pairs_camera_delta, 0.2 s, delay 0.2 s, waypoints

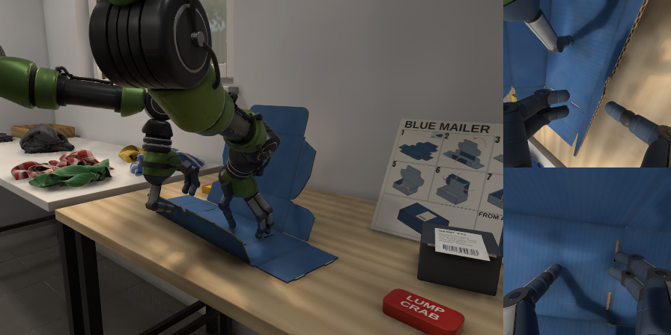R -10 138 832, 17 91 38, 80 10 -59, 72, tips 0 -46 145, 12 47 147, -12 38 146. L -164 83 834, 28 78 56, -53 61 -58, 46, tips 0 32 129, 12 -30 131, -12 -31 130. Base. Camera 330, 1 -98 -21

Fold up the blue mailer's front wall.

R: position x=-2 y=+15 z=-6 rotation rx=-1.0 ry=-0.6 rz=+0.3 grip=+9 thumb thumb_x=+0 thumb_y=+0 thumb_z=+1 index index_x=+0 index_y=+0 index_z=+0 middle middle_x=+0 middle_y=+19 middle_z=+1 | L: position x=+0 y=+3 z=-15 rotation rx=-0.5 ry=-1.6 rz=-0.4 grip=-1 thumb thumb_x=+0 thumb_y=+0 thumb_z=+1 index index_x=+0 index_y=+0 index_z=+0 middle middle_x=+0 middle_y=+0 middle_z=+0 | base forward=+0 left=+0 turn_left=+0.0
